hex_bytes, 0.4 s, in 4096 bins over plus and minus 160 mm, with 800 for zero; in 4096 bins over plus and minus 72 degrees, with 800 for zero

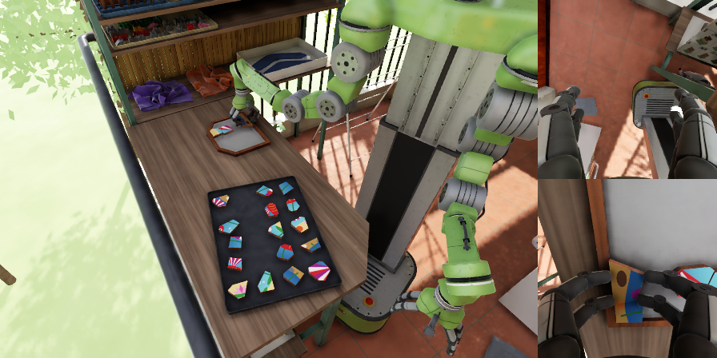R -117 849 1197, 0 100 -1, -87 0 -49, 39, tips 19 -27 131, 18 28 131, -18 20 131, -18 -26 131. L 390 833 292, 0 100 0, -73 0 68, 126, tips 18 74 147, 18 -74 147, -18 -74 147, -18 74 147. Base. Camera 872, -1 72 70, 100 1 0

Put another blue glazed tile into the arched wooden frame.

7F07EE84D800800800CF1800800800800800800800800800800800800800800800800800800000800800800800800800800800800800800800800800800
